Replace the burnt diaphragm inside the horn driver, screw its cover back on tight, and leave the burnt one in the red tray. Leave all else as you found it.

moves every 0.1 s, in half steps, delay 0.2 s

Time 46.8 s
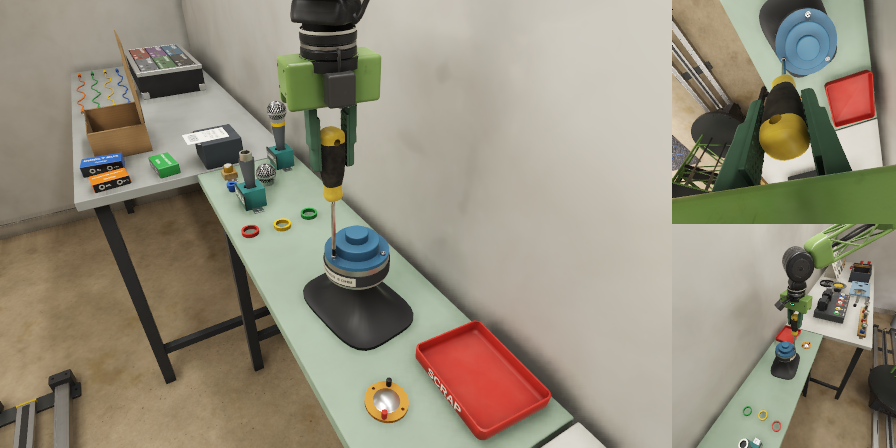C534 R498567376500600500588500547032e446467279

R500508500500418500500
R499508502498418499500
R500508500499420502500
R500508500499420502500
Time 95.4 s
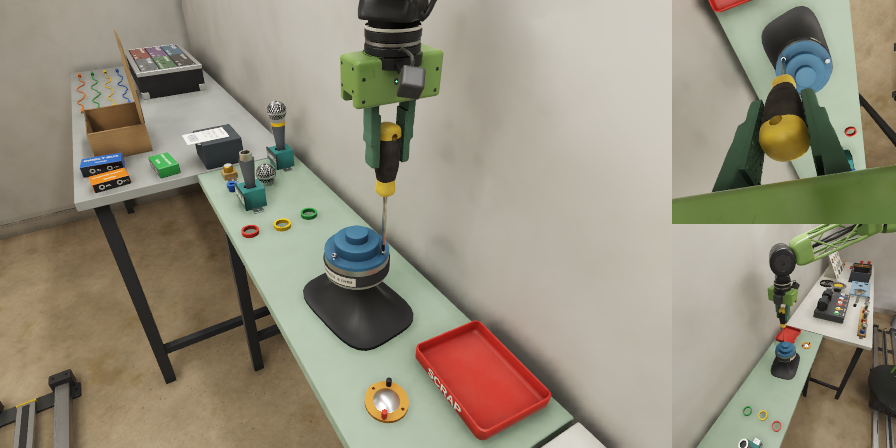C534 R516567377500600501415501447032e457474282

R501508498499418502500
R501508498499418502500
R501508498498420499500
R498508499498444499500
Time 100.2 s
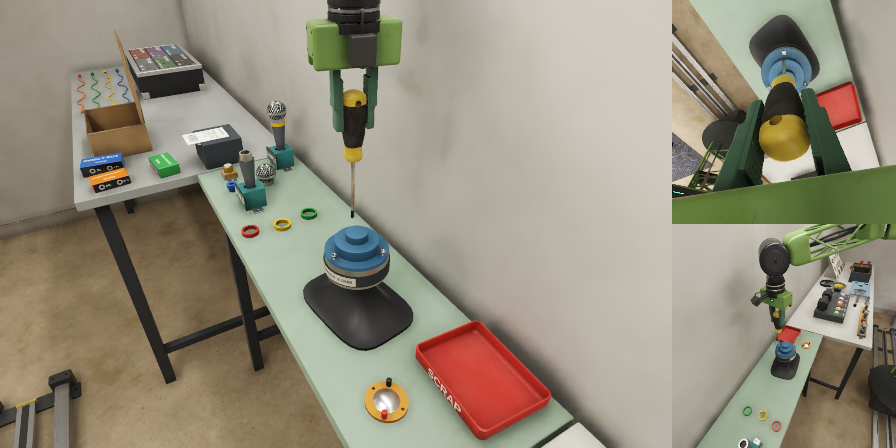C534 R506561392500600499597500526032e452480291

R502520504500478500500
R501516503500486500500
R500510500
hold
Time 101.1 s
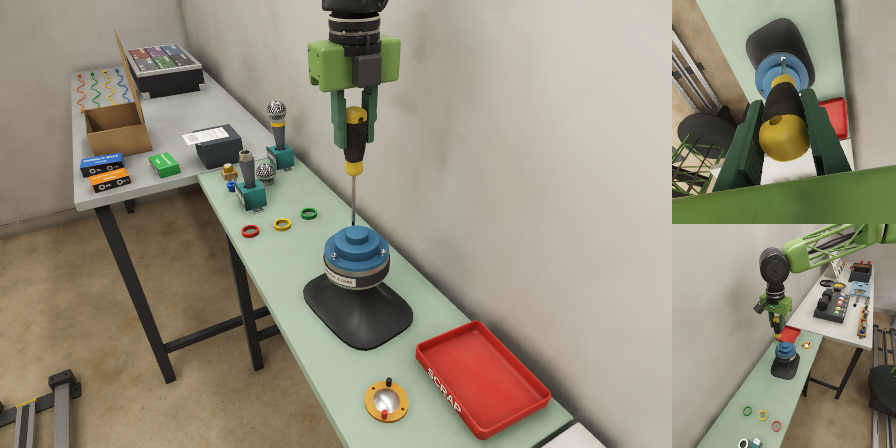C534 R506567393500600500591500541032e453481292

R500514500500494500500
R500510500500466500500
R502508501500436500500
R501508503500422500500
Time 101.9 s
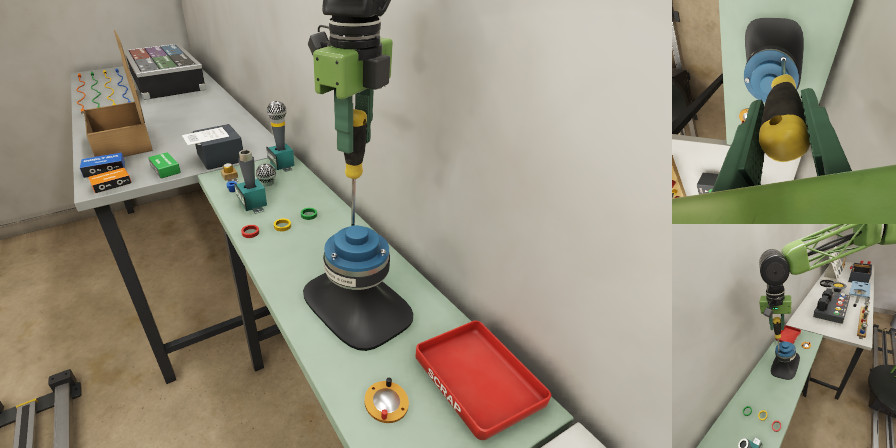C534 R506568393500600500548500587032e453482292

R501508503500418500500
R499508502500418500500
R499508502501418498500
R501508503500418500500
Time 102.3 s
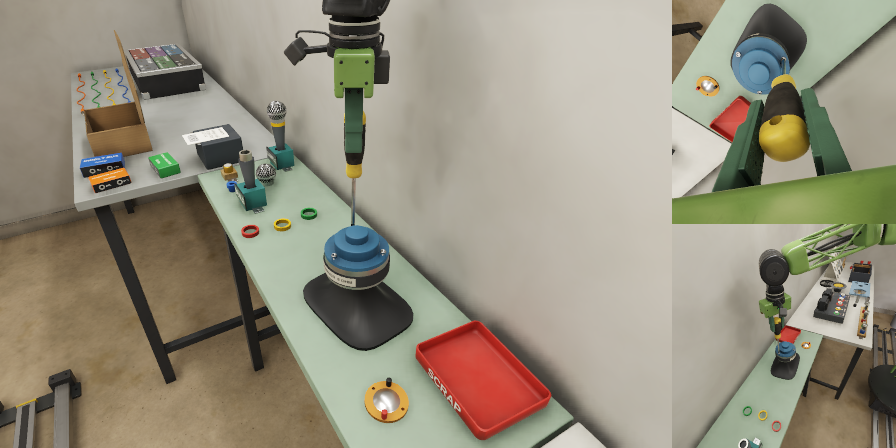C534 R506568393500600501489499599032e453482293

R500508500500420500500
R500508500500420500500
R500508500500418500500
R499508502500418500500
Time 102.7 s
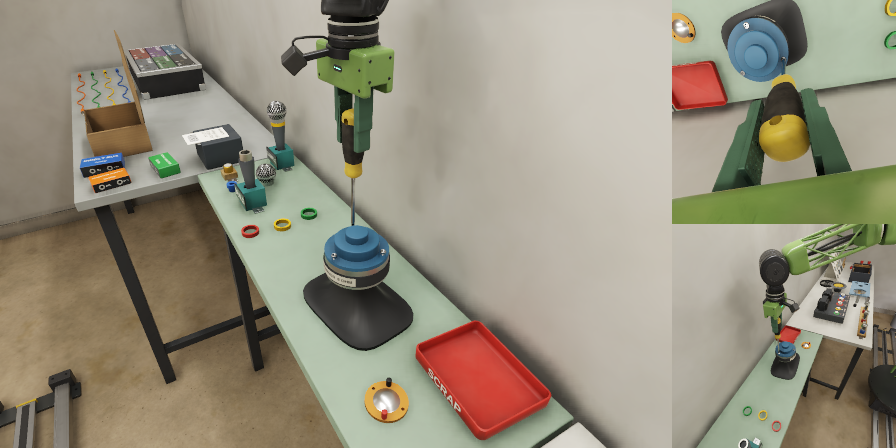C534 R506568393500600500434500575032e453482292

R500510500500418500500
R500510500500418500500
R500510500500418500500
R500510500500418500500
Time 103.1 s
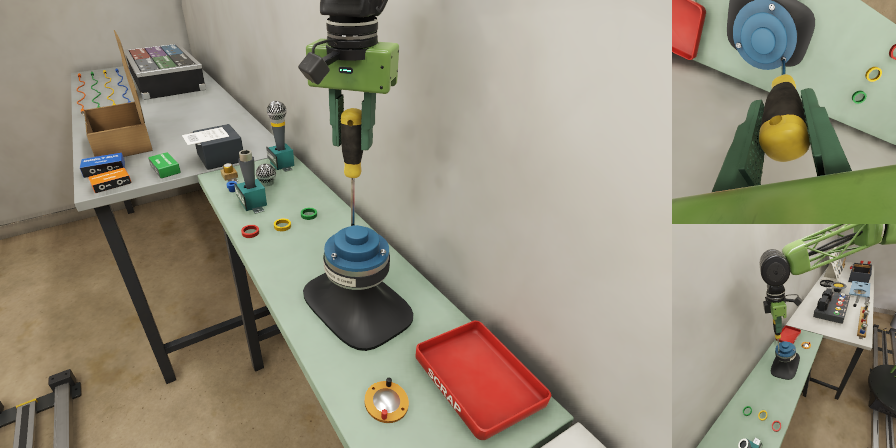C534 R505568393500600501402500522032e453481292

R500510500500418500500
R500510500500418500500
R500510500500418500500
R500510500498420499500
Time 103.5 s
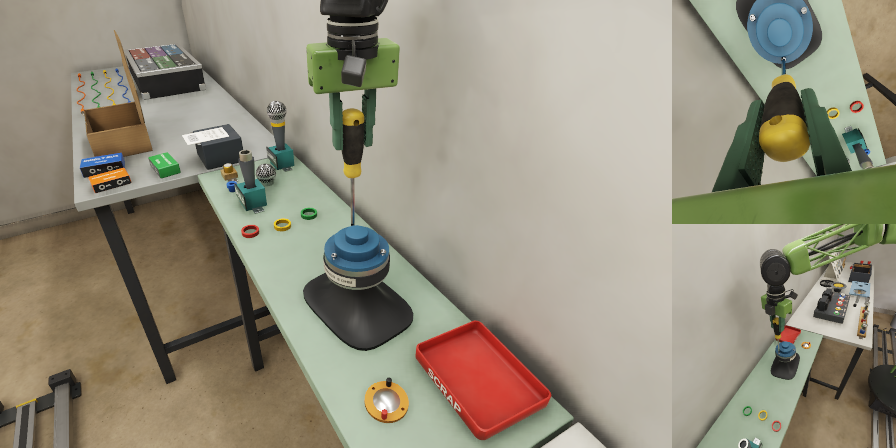C534 R505568393500600501408500461032e453481292

R500510500498420499500
R500510500500418500500
R502510501500418500500
R502510501500418500500
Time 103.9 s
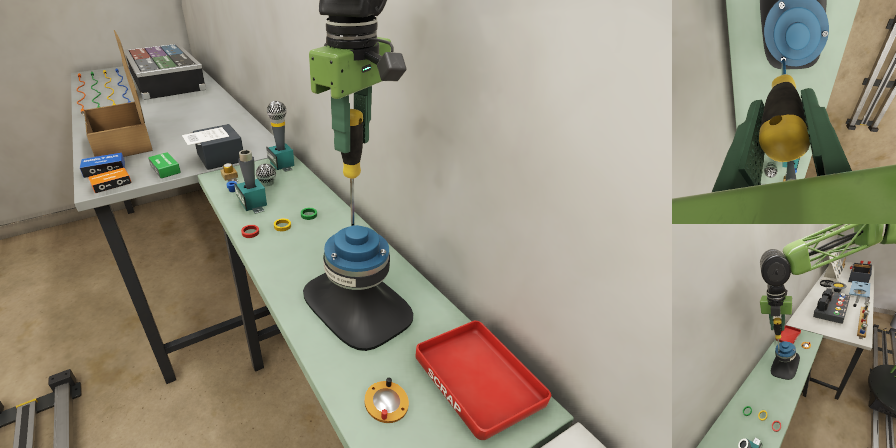C534 R505568392500600501447501415032e452481292

R500510500500436500500
R500510500500470500500
hold
hold
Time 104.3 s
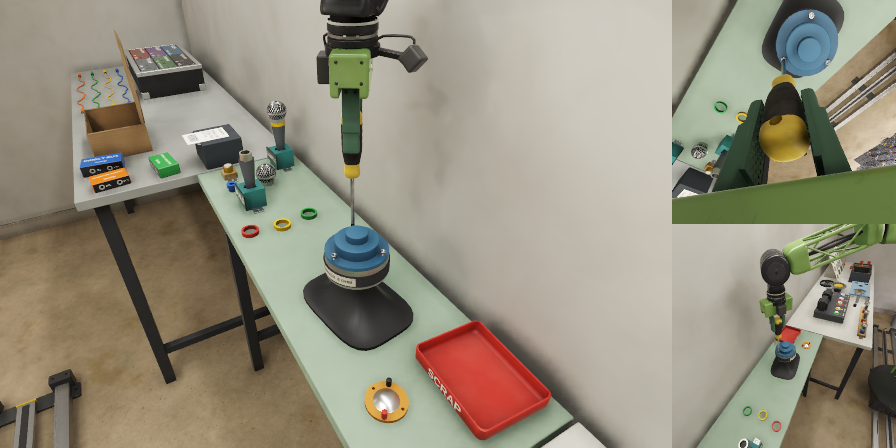C534 R505568392500600501495501400032e453481292

hold
R500500500
R500490500500504500500
R500488500500532500500
R500492500500564500500
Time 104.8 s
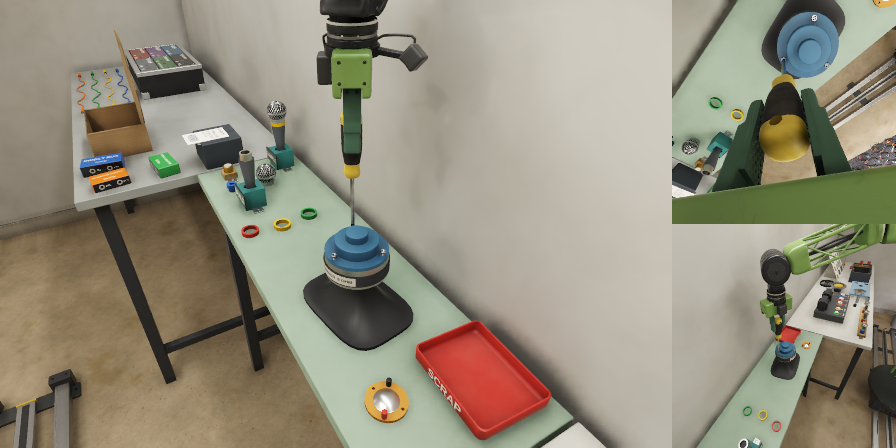C534 R505568392500600500495500400032e452481292

R500500500500576500500
R500500500500578500500
R499498502500578500500
R499500502500578500500
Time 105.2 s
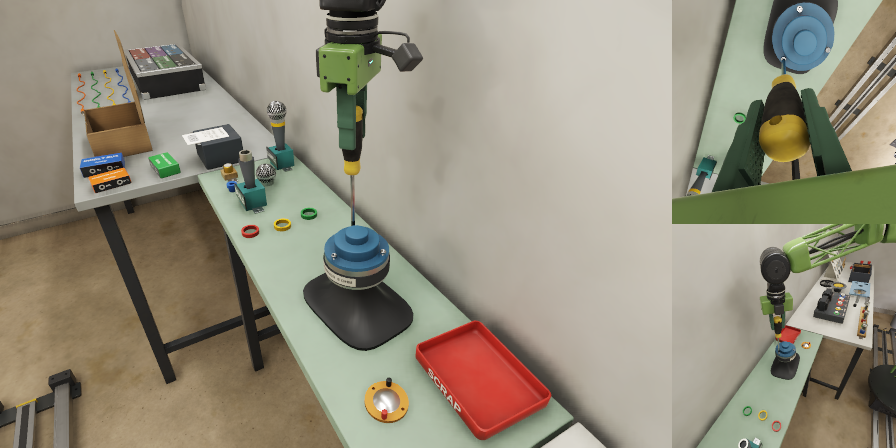C534 R505566392500600501451501413032e452481292

R500500500500578500500
R500500500502578501500
R502500501501578503500
R502498501499578502500
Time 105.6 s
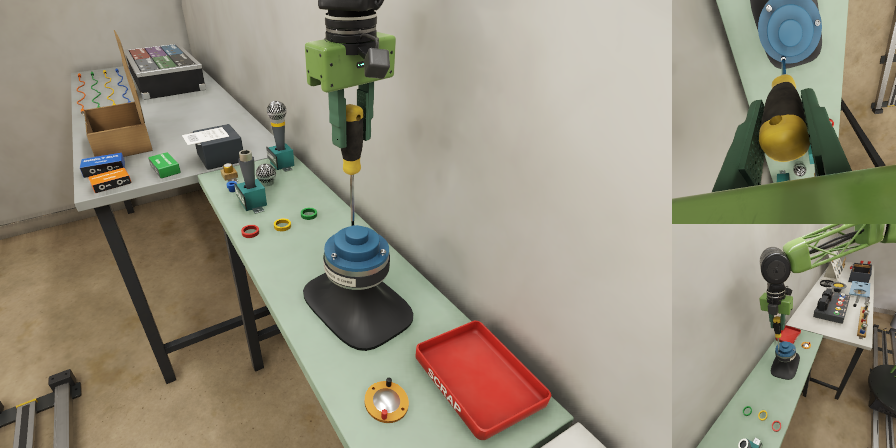C534 R505566393501600501410501456032e452481292

R502500501500578500500
R497500501500580500500
R500500500500580500500
R502502501500578500500
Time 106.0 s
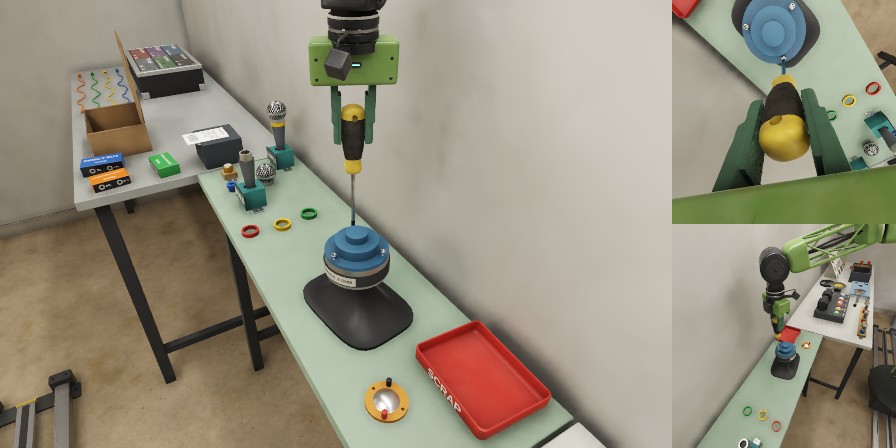C534 R505566393500600501401500515032e452481292

R500500500500578500500
R500498500500578500500
R502500501500578500500
R502500501500578500500
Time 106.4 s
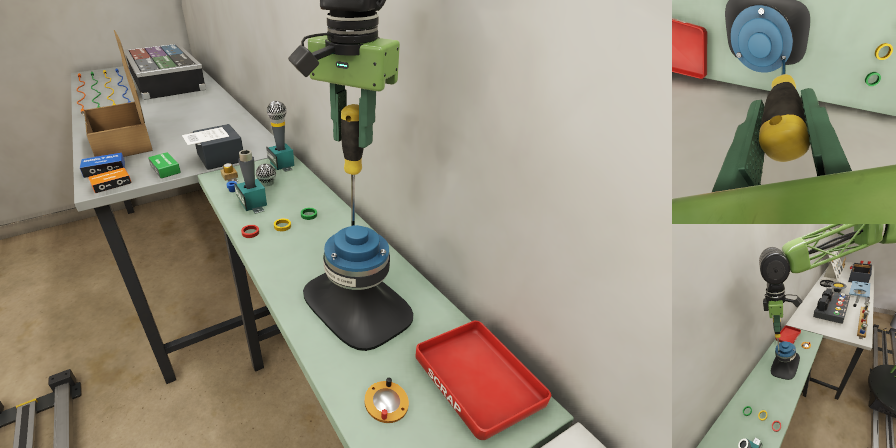C534 R505566393500600501427500569032e452481292

R501500498502578501500
R501500498502578501500
R501498498499580502500
R500500500499580502500
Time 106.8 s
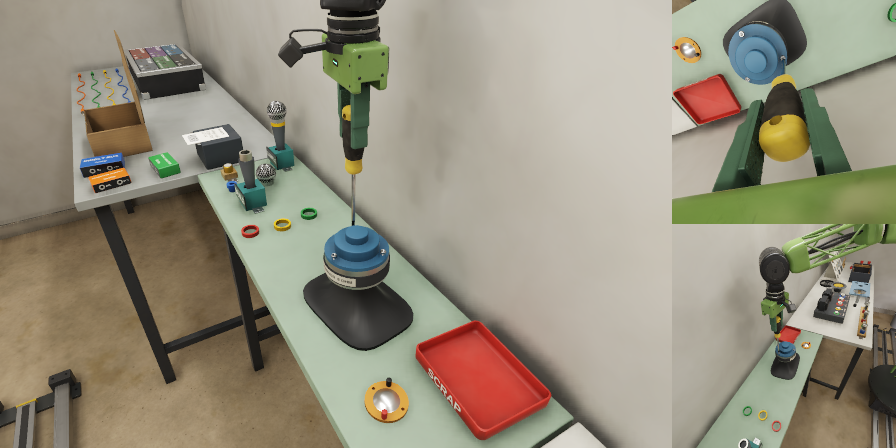C534 R506567393500600501479499598032e453481292

R500500500500578500500
R500498500500578500500
R500500500500578500500
R501500498500578500500
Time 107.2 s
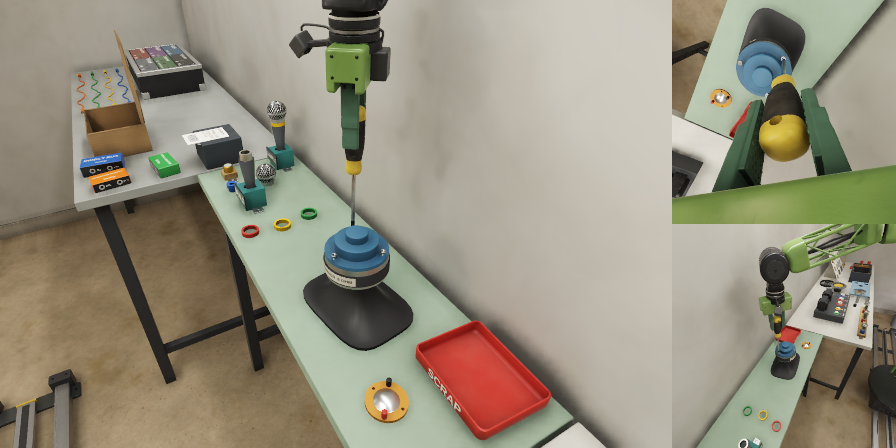C534 R506566393500600501538500592032e453481292

R501498498500578500500
R500500500500578500500
R500500500500578500500
R498500499500578500500
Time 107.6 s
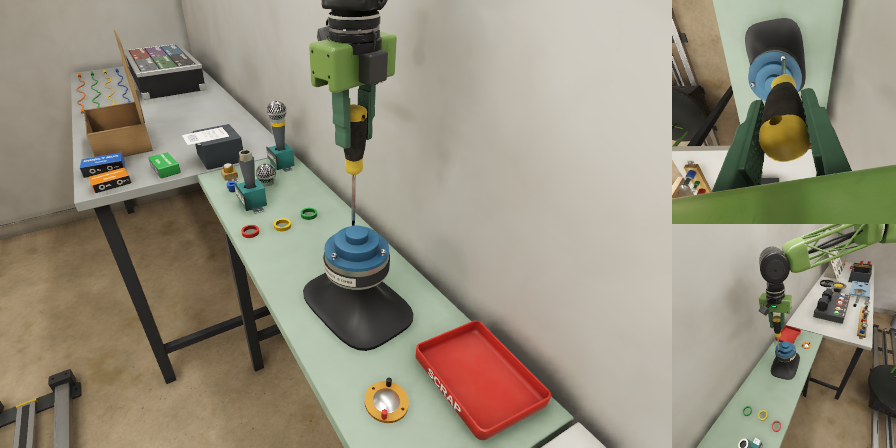C534 R506566393500600501584500554032e453481292

R499500497500576500500
R500508500500552500500
R500516500
R500514500500476500500
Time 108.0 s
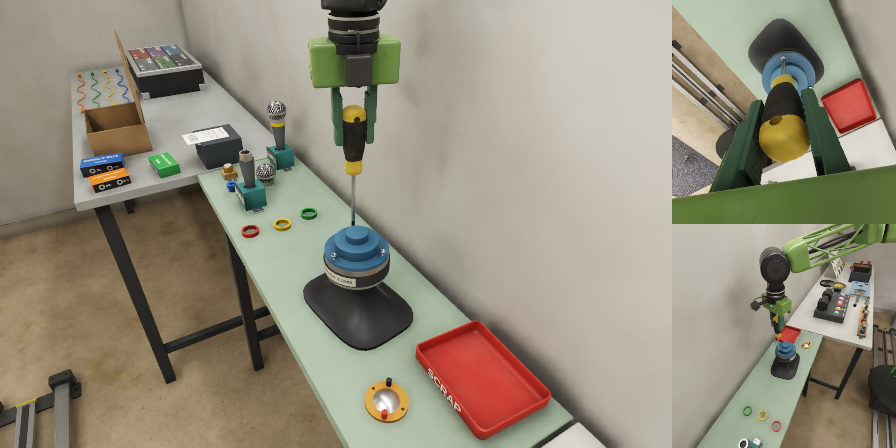C534 R506567392500600500600500501032e453481292

R500508500500440500500
R502508501500424500500
R502508501500420500500
R501508503498420499500
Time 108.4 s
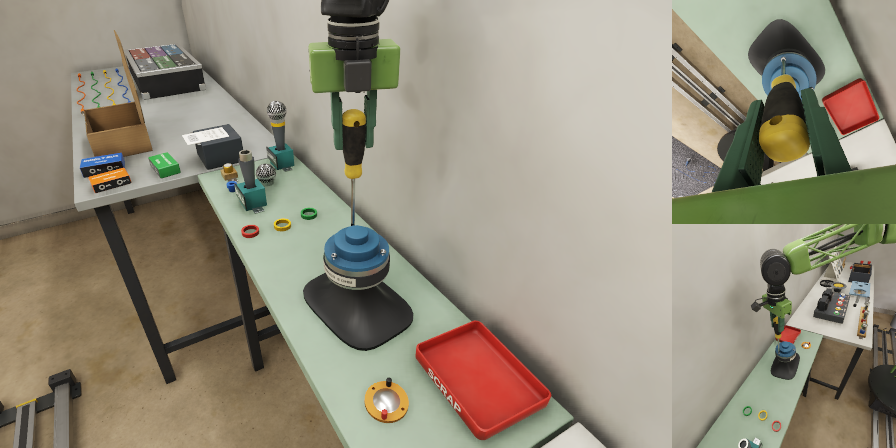C534 R506568392500600501597500525032e453481292

R501508503498420499500
R499508502500420500500
R500508500500418500500
R499508502500418500500
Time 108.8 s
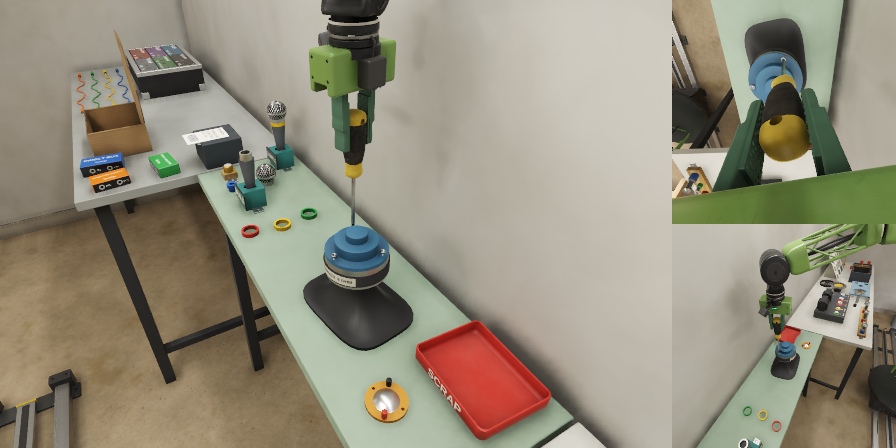C534 R506568393500600500566500575032e453481292

R501508503500420500500
R500508500500420500500
R500508500500418500500
R499508502500418500500
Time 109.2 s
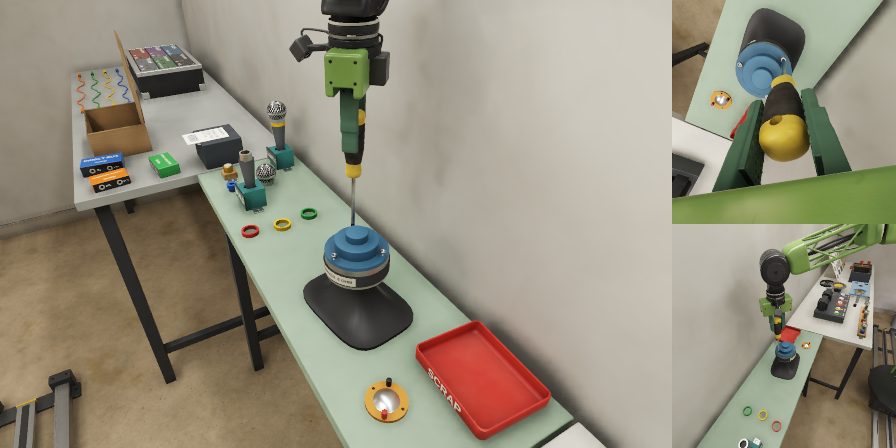C534 R506568393500600501511499599032e453481292

R499508502498420499500
R499508502500420500500
R500508500500420500500
R500508500500418500500
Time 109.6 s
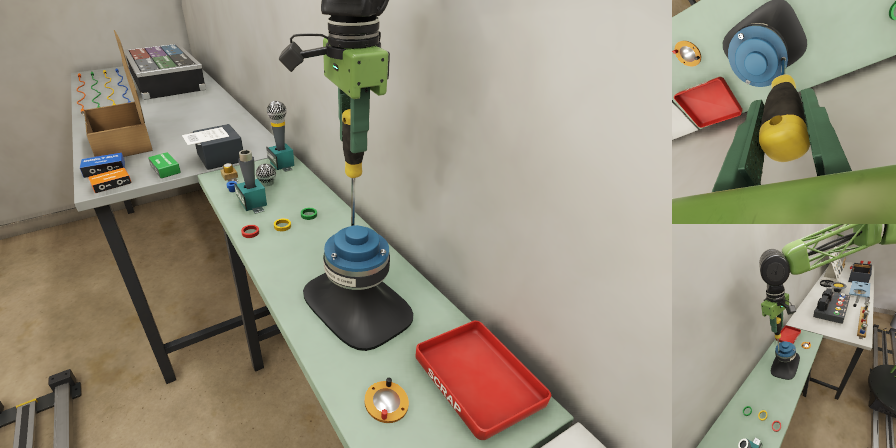C534 R505568393500600501453500588032e453482292

R500508500500418500500
R499508502498420499500
R500508500500420500500
R500508500500418500500
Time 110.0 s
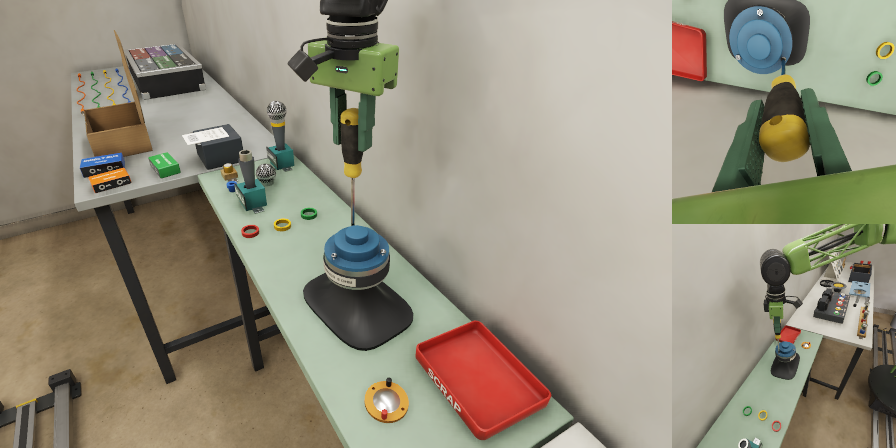C534 R505568393500600501411500546032e453481292

R500508500500418500500
R500508500498420499500
R500508500500420500500
R500508500500420500500
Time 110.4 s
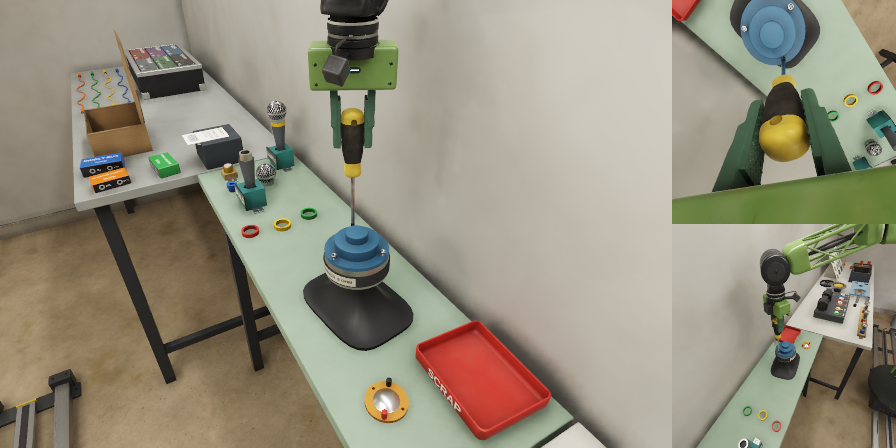C534 R505568393500600501401500487032e452481292

R500510500500420500500
R500510500498418499500
R500510500500418500500
R500510500500420500500
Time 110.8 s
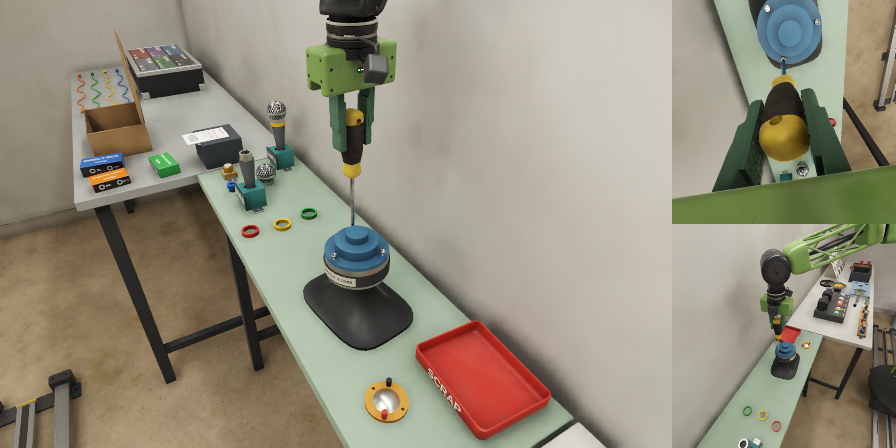C534 R505568392500600501426501433032e452481292

R502510501500420500500
R502510501500420500500
R500510500500440500500
R500510500500472500500
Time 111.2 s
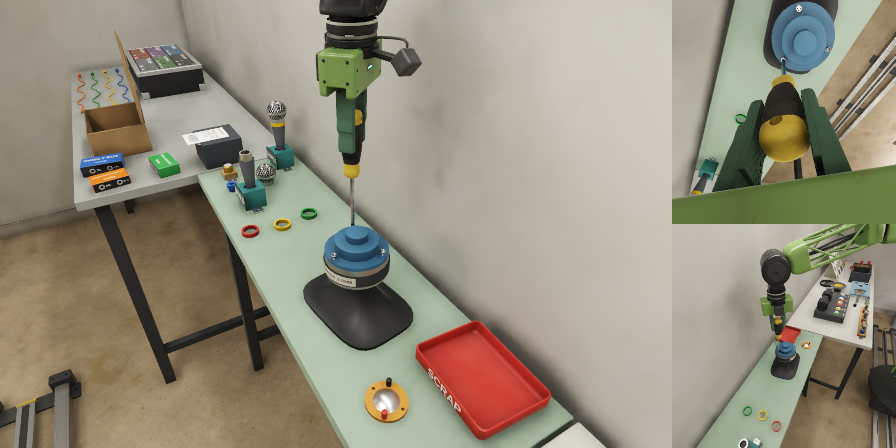C534 R505568392500600501477501403032e453481292

hold
hold
R500498500
R500490500500504500500
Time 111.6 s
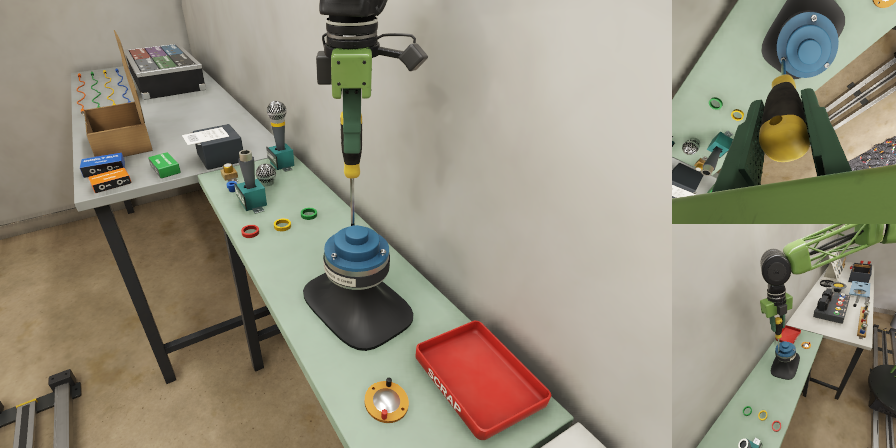C534 R505568392500600501496501400032e452481292

R500488500500532500500
R500492500500562500500
R499500502500576500500
R499500502500578500500
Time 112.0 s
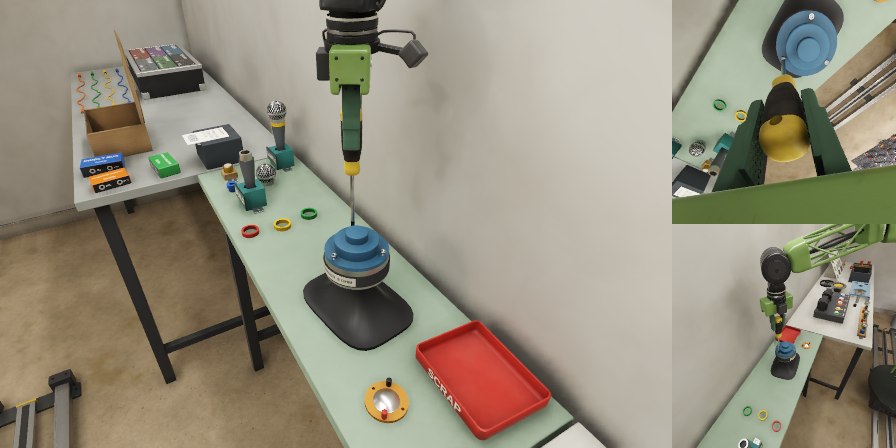C534 R505566392500600501478501402032e452480292

R500500500500578500500
R500500500499578502500
R499498502499578502500
R501500503500578500500
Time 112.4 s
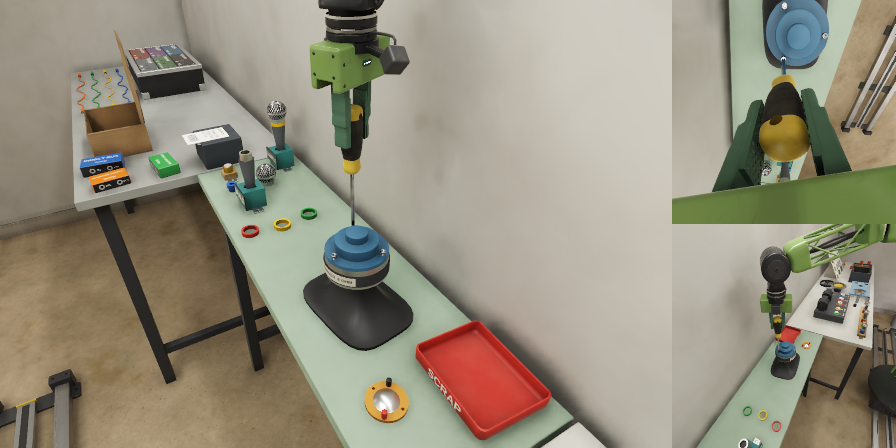C534 R505566392500600500427501432032e452481292

R500500500500578500500
R500500500500578500500
R500500500500580500500
R500500500500580500500
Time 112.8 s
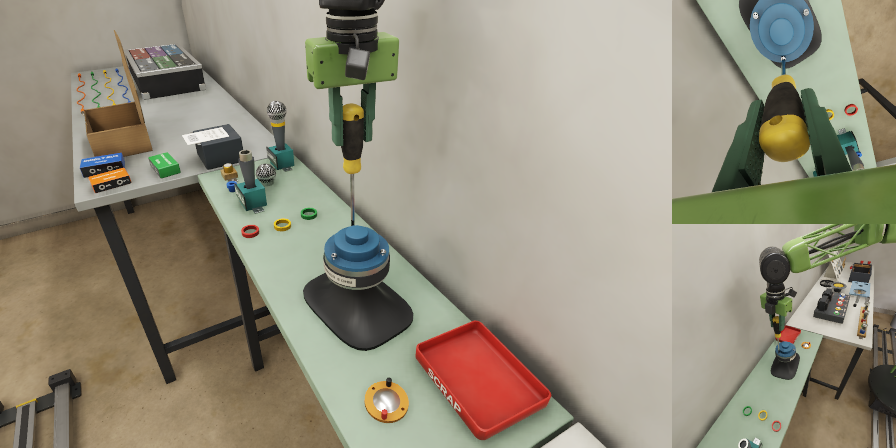C534 R505566393500600500401500485032e452481292

R500500500500578500500
R502500501502578501500
R502500501502578501500
R502498501500578500500
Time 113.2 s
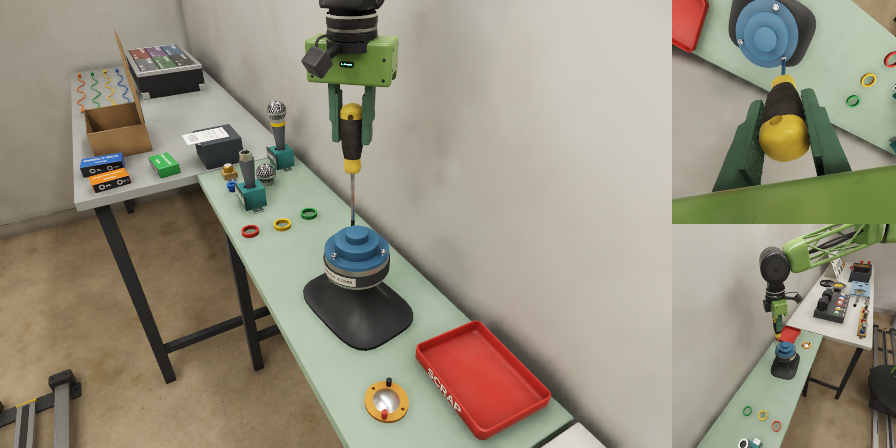C534 R505566393500600500410500544032e452481292

R500500500500578500500
R500500500500578500500
R500498500500578500500
R502500501500578500500
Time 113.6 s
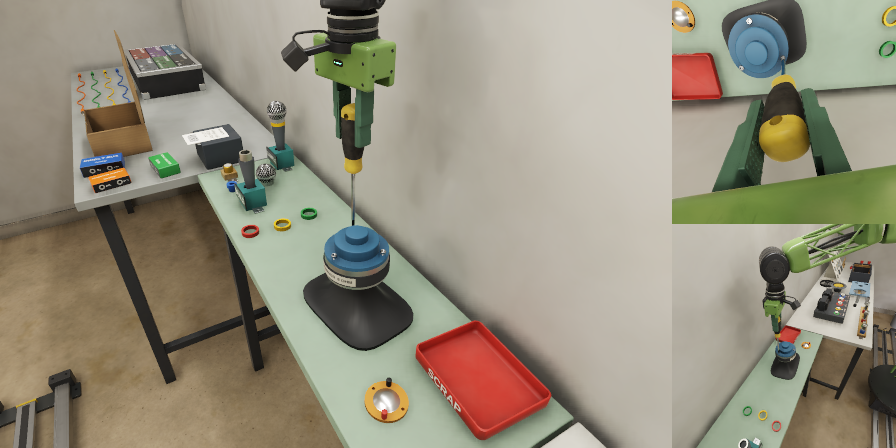C534 R505566393500600501451500587032e452481292

R503500499500580500500
R501500498502580501500
R500500500502578501500
R500498500499578502500
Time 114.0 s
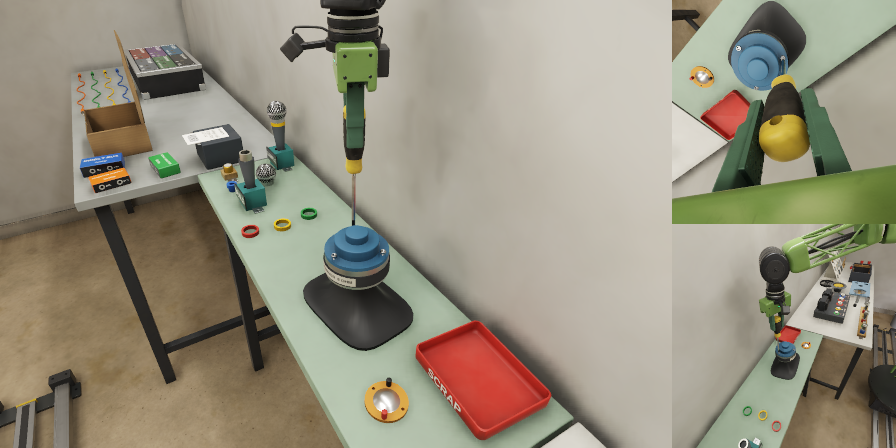C534 R506566393500600501509499600032e453481292

R500500500499578502500
R501502498500578500500
R501498498500578500500
R501498498500578500500
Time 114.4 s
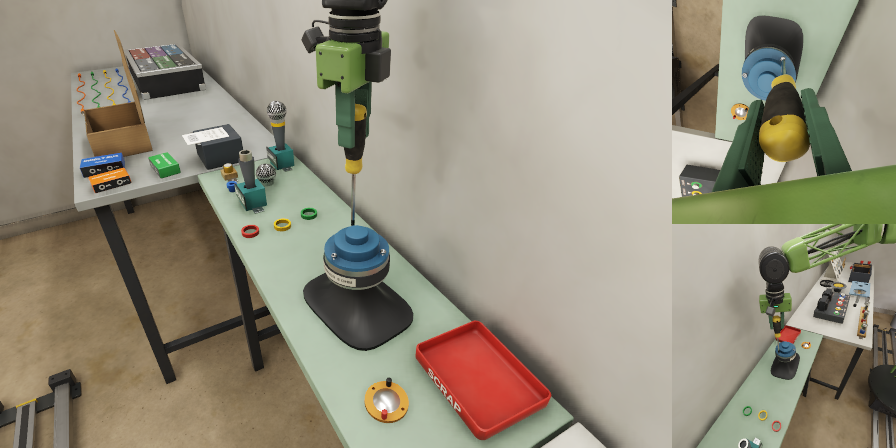C534 R506566393500600501564500577032e453481292

R501500498500578500500
R498500499500580500500
R500500500500578500500
R500508500500550500500
